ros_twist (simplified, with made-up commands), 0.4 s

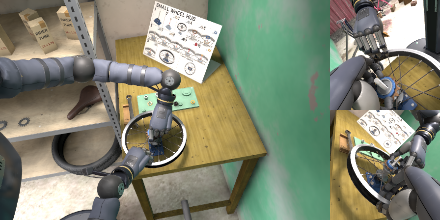R 409 162 81, 19 29 -94, 50 79 34, 9, tips 15 33 124, 20 56 126, 4 57 125, -13 59 122, -28 54 109. L 475 261 95, -21 6 -98, 34 94 -1, 26, tips 18 -19 107, 16 -74 109, 6 -45 62, -11 -43 56, -22 -42 51. Base. Camera 475 -289 897, 6 63 -77, 98 -17 -6

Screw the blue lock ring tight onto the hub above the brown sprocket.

right_twist: {linear: {x: 0.000, y: 0.000, z: 0.000}, angular: {x: 0.00, y: 0.00, z: 0.00}}
right_gripper: {position: 0.000}
right_thumb: {thumb_x: 0.000, thumb_y: 0.000, thumb_z: 0.000}
right_index: {index_x: 0.000, index_y: 0.000, index_z: 0.000}
right_middle: {middle_x: 0.000, middle_y: 0.000, middle_z: 0.000}
right_ring: {ring_x: 0.000, ring_y: 0.000, ring_z: 0.000}
right_little: {little_x: 0.000, little_y: 0.000, little_z: 0.000}
left_twist: {linear: {x: 0.000, y: 0.000, z: 0.000}, angular: {x: 0.00, y: 0.00, z: 0.00}}
left_gripper: {position: 0.034}
left_thumb: {thumb_x: -0.004, thumb_y: 0.009, thumb_z: 0.002}
left_index: {index_x: -0.003, index_y: -0.011, index_z: -0.002}
left_middle: {middle_x: 0.000, middle_y: 0.002, middle_z: 0.018}
left_ring: {ring_x: 0.001, ring_y: 0.005, ring_z: 0.014}
left_little: {little_x: 0.001, little_y: 0.006, little_z: 0.014}
cmd_vel: {linear: {x: 0.000, y: 0.000}, angular: {z: 0.000}}
